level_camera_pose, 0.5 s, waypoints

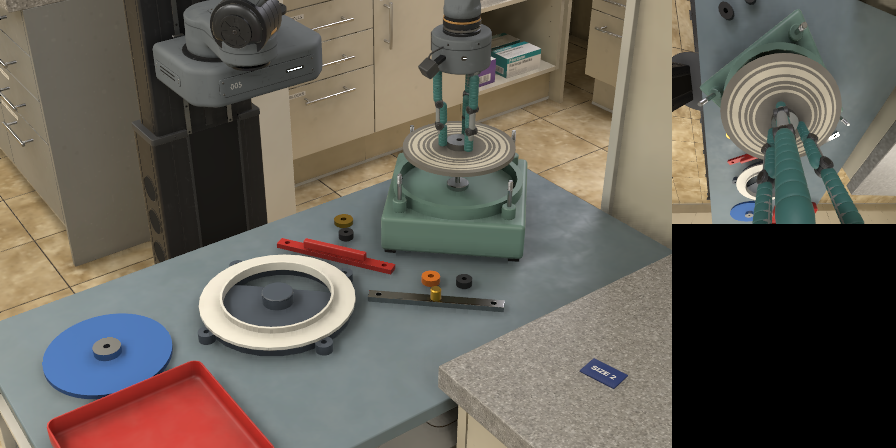R 193 816 1588, 1 100 -3, 100 -1 -2, 41. Base. Camera 993, -2 53 85, 100 3 0
R548704647501600497600499498041 B500500500

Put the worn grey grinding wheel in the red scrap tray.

R548699647501600497600499498036
